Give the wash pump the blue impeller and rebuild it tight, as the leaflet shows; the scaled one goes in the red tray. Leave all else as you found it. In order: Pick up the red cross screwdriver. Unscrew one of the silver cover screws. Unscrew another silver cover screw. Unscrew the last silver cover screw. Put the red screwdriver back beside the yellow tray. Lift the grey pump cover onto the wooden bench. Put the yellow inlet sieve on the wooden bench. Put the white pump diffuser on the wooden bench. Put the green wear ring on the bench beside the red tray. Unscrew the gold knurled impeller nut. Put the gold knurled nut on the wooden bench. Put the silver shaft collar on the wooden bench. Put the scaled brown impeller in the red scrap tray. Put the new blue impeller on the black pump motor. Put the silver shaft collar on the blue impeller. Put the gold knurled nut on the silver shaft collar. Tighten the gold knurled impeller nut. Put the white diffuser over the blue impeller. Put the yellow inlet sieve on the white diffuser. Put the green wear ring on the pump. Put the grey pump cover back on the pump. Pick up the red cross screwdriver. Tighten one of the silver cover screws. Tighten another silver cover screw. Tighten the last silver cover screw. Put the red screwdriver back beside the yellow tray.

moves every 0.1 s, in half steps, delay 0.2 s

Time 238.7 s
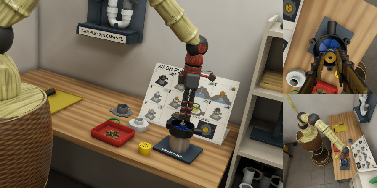C521 R554622536499600500500500400026e474490507

R497506501
R496506499
R498506499
R498504499
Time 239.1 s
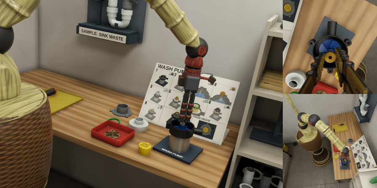C521 R554624536499600500499500400026e475492507

R498504499
hold
hold
R497500498498548499500
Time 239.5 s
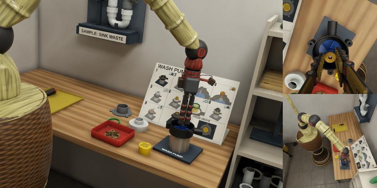C521 R554626536499600500499500400026e476493508

R497498498498594499500
R497498498500616500500
R497498498500618500500
R496498499500620500500
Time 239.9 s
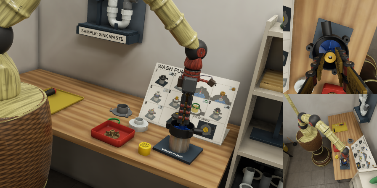C521 R554626536500600500468500405026e475493508

R496498499498620499500
R497498501500618500500
R497498501500618500500
R497498501500618500500
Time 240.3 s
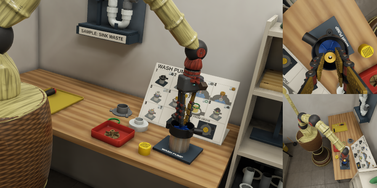C521 R554626536500600500408500462026e475493508

R497498501500618500500
R497498501500618500500
R497498501501618498500
R497498501501618498500
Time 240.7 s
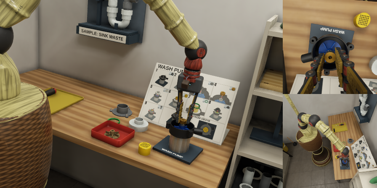C521 R554626536500600500410500544026e475493508

R497498501501618498500
R499498502500618500500
R499498502500618500500
R499498502500618500500
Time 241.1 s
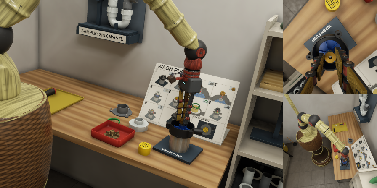C521 R554626536500600500473500596026e475493508

R499498502501618498500
R499498502499618497500
R499498502499618497500
R500498500501618498500
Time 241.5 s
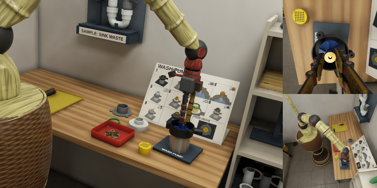C521 R554626536499600500555501584026e476493508

R500498500501620498500
R500498500500620500500
R500498500500610500500
R500498500501570498500
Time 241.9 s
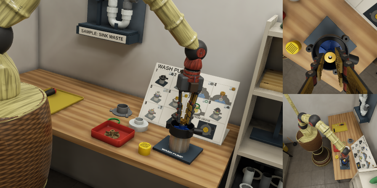C521 R554626536499600500599501514026e476493508

R500498500499528497500
hold
hold
R498496499500500500500
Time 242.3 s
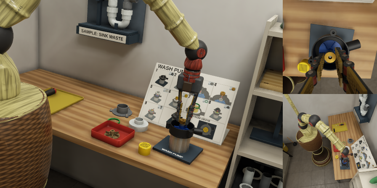C521 R554626536499600500592501462026e476493508

hold
hold
hold
R497496498500500500500
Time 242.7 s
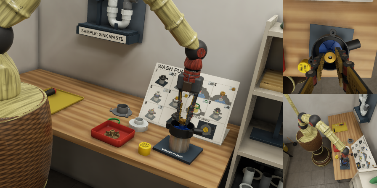C521 R554626536499600499592501461026e476493508

hold
hold
hold
R497496498500500500510
R497496498500500500509
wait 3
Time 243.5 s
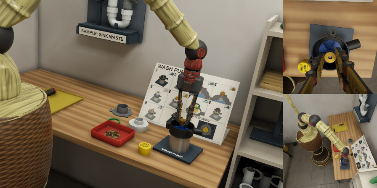C521 R554626536499600499592501461027e476493508

hold
R497496501
R497496501501472498500
R500496500501430498500
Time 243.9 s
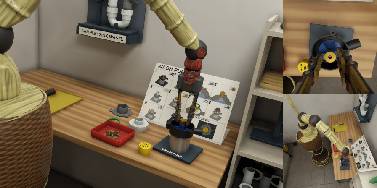C521 R554626536499600499592501461035e476493508

R498498499501400498500
R498498499502388501500
R497496498502384501500
R499494497500382500500
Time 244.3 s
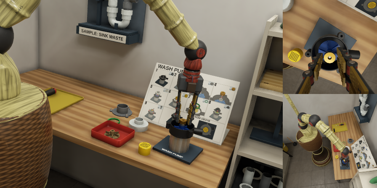C521 R554626536500600500599500512035e475493508

R497496498500382500500
R497496501500382500500
R497496501500382500500
R498496499500382500500
